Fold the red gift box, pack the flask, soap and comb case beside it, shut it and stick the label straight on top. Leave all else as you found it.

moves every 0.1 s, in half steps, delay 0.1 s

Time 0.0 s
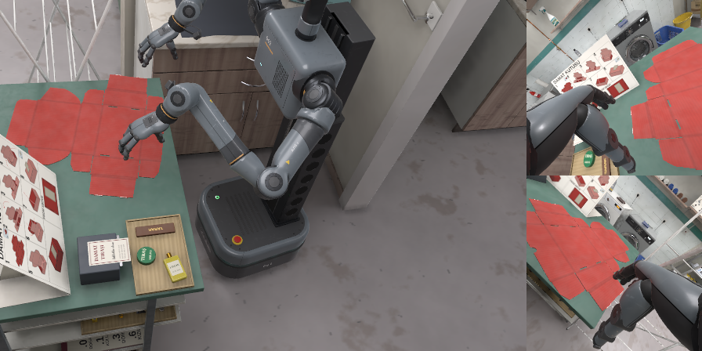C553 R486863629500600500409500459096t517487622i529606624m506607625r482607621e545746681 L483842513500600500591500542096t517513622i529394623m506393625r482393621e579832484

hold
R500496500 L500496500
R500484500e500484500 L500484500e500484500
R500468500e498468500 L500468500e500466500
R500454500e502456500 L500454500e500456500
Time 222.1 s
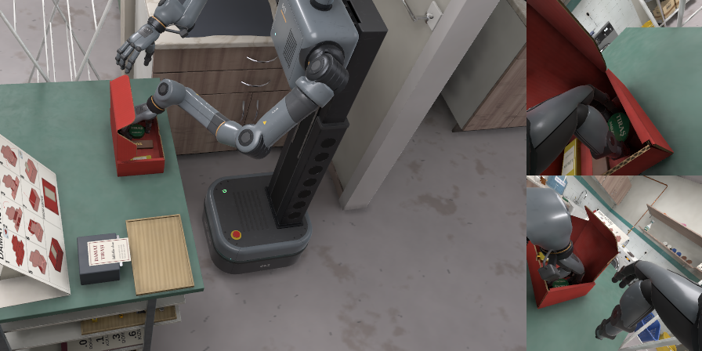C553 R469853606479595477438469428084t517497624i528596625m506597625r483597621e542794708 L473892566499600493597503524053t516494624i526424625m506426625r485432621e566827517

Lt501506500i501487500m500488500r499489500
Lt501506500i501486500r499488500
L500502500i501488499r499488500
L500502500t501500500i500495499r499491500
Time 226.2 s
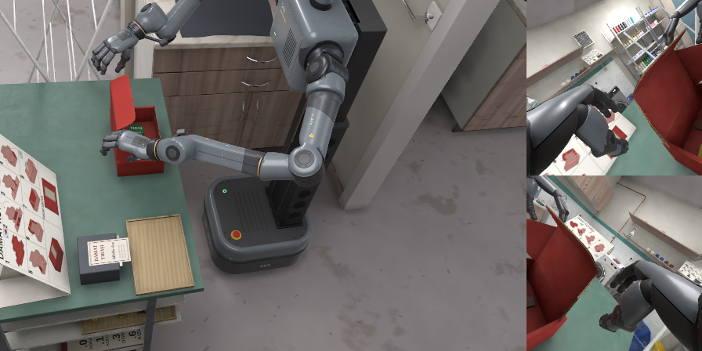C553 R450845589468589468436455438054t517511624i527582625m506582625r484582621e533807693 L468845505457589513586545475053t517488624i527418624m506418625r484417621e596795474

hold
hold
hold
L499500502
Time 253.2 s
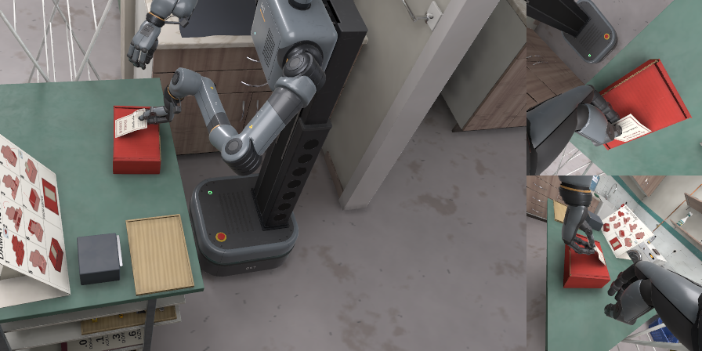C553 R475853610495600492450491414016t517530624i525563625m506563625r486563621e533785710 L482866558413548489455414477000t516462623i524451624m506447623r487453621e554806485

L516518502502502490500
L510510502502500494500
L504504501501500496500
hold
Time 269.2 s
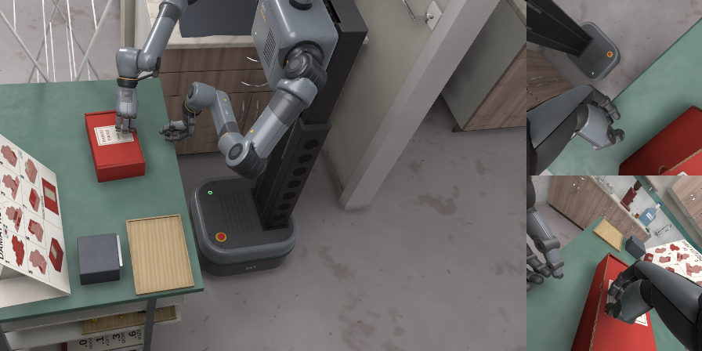C553 R468875557495600496508496400014t517533623i525563625m506563625r486563621e503810662 L499885561418557493445418485018t517471624i525436624m506436624r486436621e557812487

Rt498493501
R498502499
R497498501t498493501
R497492503t499494501
R486490497498500499500t500497500
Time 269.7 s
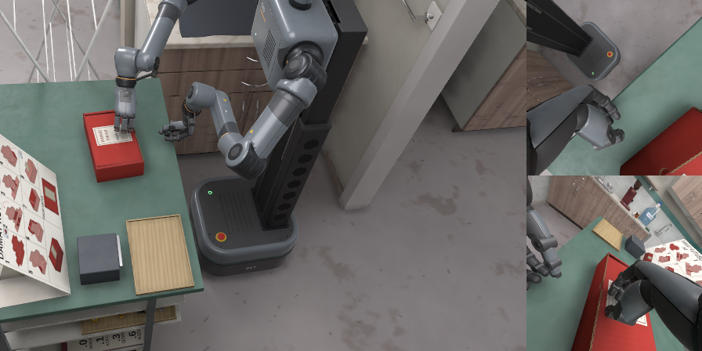C553 R468874557495600496508496400020t515527624i525563625m506563625r486563621e503809662 L499885561418557493445418485018t517471624i525436624m506436624r486436621e557812487

R467490486t502503500
R456498480t502505499
R456504480
R471514487
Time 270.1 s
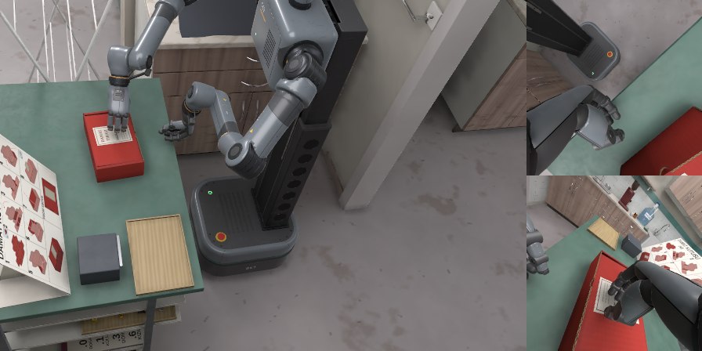C553 R461873555495600495508495400018t516529624i525563625m506563625r486563621e501808656 L499885562418557493445418485018t517471624i525436624m506436624r486436621e557812487

R488518493
R499518502
R501520503
hold
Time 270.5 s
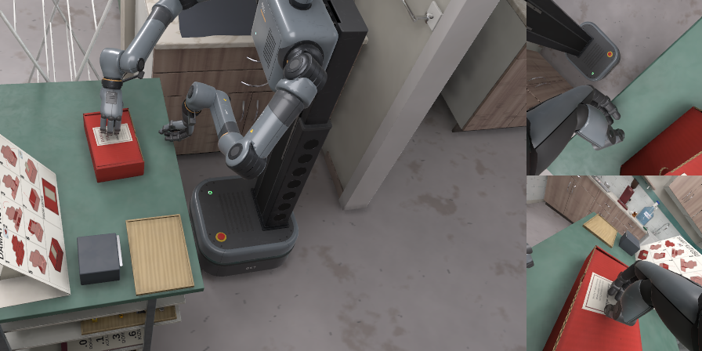C553 R458874553495600495508495400016t517531623i525563625m506563625r486563621e501808653 L499885562418557493445418485018t517471624i525436624m506436624r486436621e557812487

hold
Rt500500501
Rt500500501
Rt500498501i500502500m500503500r500502500 Lt500502500i500498500m500498500r500498500
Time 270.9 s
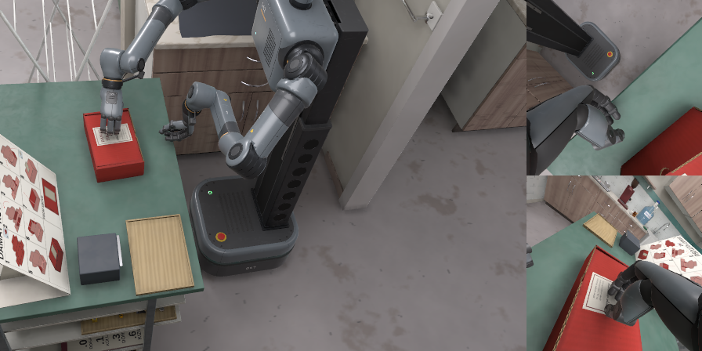C553 R458874553495600495508496400016t517531623i525563625m506563625r486563621e501808653 L499885562418557493445418485018t517471624i525436624m506436624r486436621e557812487

R501494504t500491501i501507500m500508500r499508500 L501478498t500507500i501492500m500492500r499492500
R504458508t500483500i501513500m500513500r499509500 L503446497t500513500i501487500m500487500r499487500
R509436527498506499500t500479500i502516500m500516500r499513500 L511428483503488492500t500517500i502484500m500485500r499488500
R521446559496514499500t500482499i502518500m500518500r498517500 L518426462506472485500t500518500i502483501m500484501r499485500
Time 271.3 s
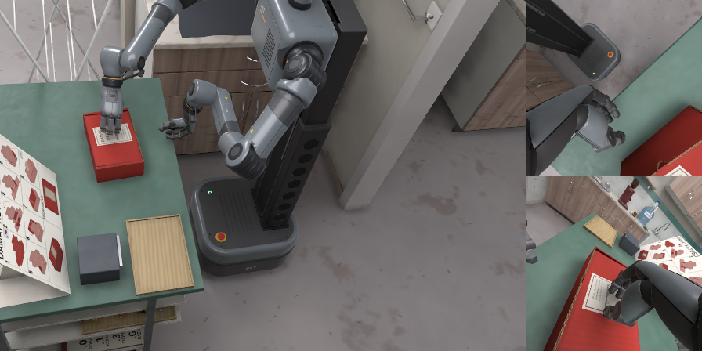C553 R458868554495600495507495400036t517520624i526573625m506573625r485571621e500806659 L499877561418557493444419484037t517479624i526426624m506426624r485426621e557808484

R533464585496520499500t500487500i501514500m500515500e526484603 L524432441508458477500t500514500i501486500m500486500r499487500
R536474594496524499500i501509500r499512500 L524436424510450472500i501492500r499489500
R535480596496524499500 L523438413512446468500
R534482593496522499500t500499500 L523440408510444467500
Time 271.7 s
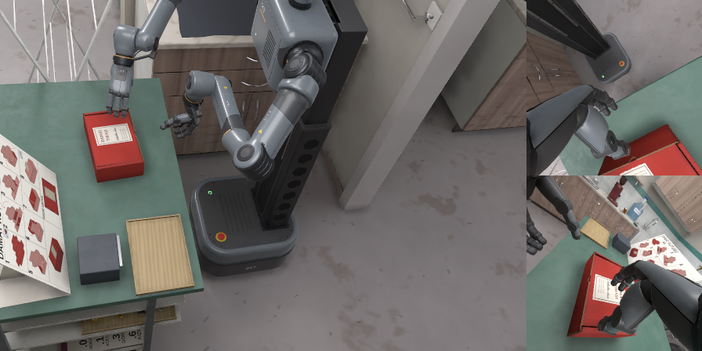C553 R465861572494600493492493401069t517504624i527589625m506590625r484588622e508803681 L505863546435572474440431460068t517495624i527411625m506411625r484411621e564797475

R536482594497522497500 L521446403514442469500
R537480597497524497500 L517452402517442472500
R536480598496524499500 L513460396522442474500
R534480598496524499500 L506468389525442477500
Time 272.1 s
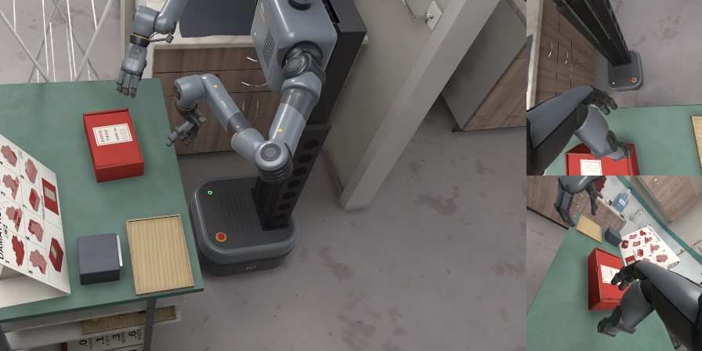C553 R472856592494599491474490404070t517504624i527590625m506590625r484590622e523795701 L510853525466586463450450430070t517496624i527411625m506410624r484410621e577782467

R535482596496524499500 L501474386527440480500
R535482596497524497500 L501476386528442482500
R533482595497522497500 L502482420519460488500
R533482595496522499500 L500490466508482495500
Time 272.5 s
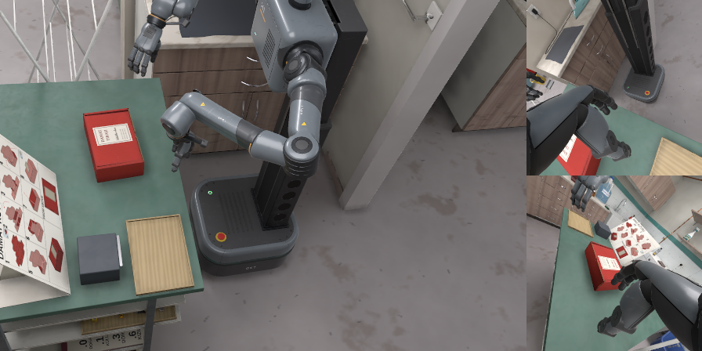C553 R479852613493599489458487410070t517504624i527590625m506590625r484590621e539775713 L512847501492596473479472406070t517496624i527411625m506410624r484410621e589772465

R527488567496516499500
R515498529499506497500
hold
R498500499
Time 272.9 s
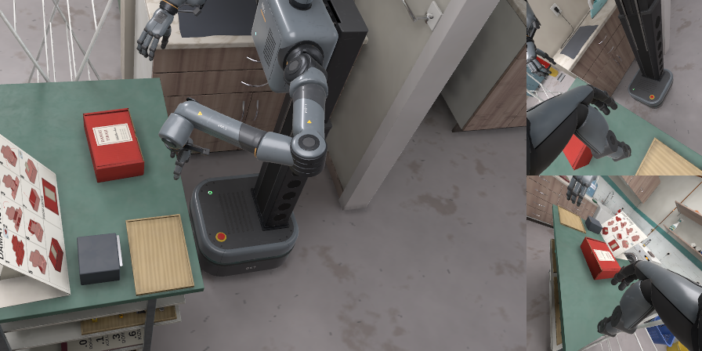C553 R484850625492599488449486415070t517503624i527590625m506590625r484590621e544762714 L512846500494597475483474405070t517496624i527411625m506410624r484410621e589771465

hold
hold
L504500501
L506498502
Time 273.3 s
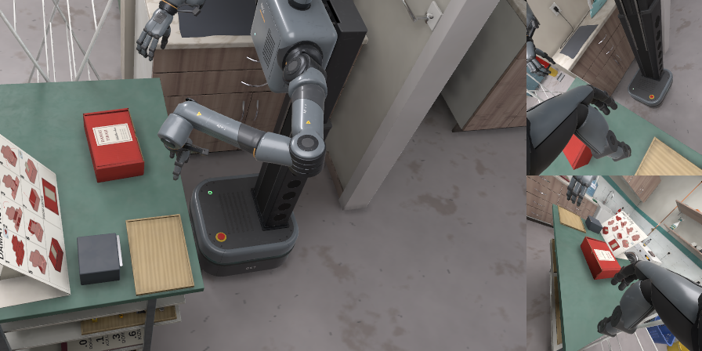C553 R484850624493599488449486415070t517503624i527590625m506590625r484590621e544762714 L512847500495597475482474405070t517496624i527411625m506410624r484410621e589771465

L506496500
L506498500
L504500501
hold
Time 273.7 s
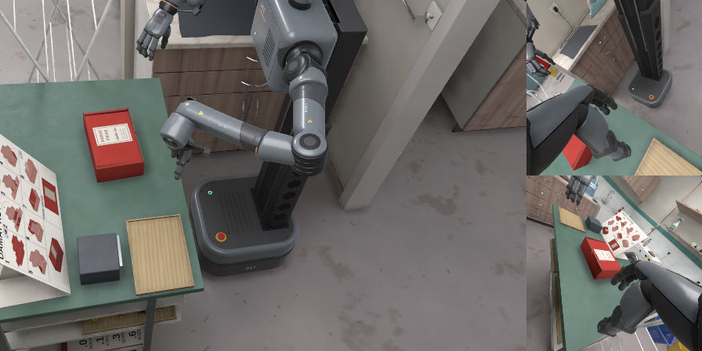C553 R484850624493599488449486415070t517503624i527590625m506590625r484590621e544762714 L513846500494597475482474405070t517496624i527411625m506410624r484410621e590770465

hold
hold
hold
hold
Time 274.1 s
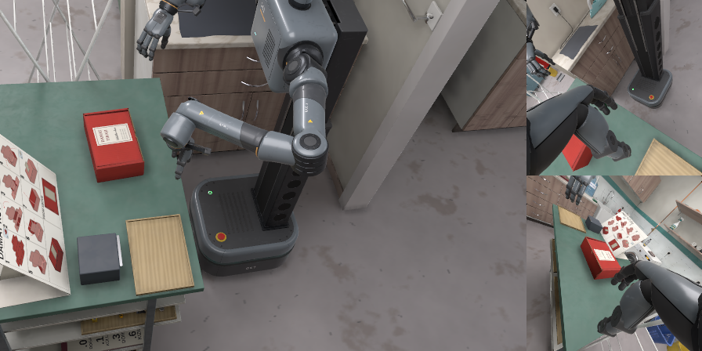C553 R484850624493599488449486415070t517503624i527590625m506590625r484590621e544762714 L513846500494597475482474405070t517496624i527411625m506410624r484410621e590770465

hold
hold
hold
hold
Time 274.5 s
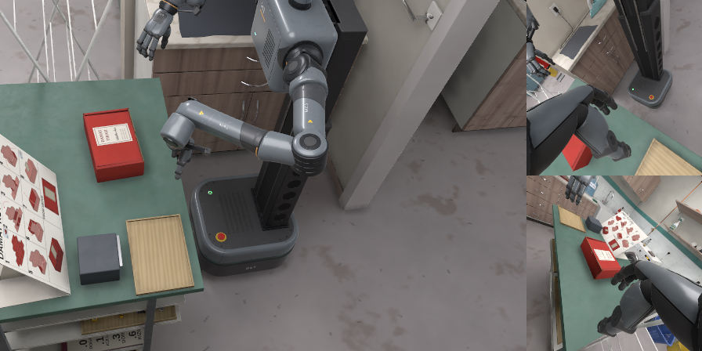C553 R484850624493599488449486415070t517503624i527590625m506590625r484590621e544762714 L513846500494597475482474405070t517496624i527411625m506410624r484410621e590771465

done
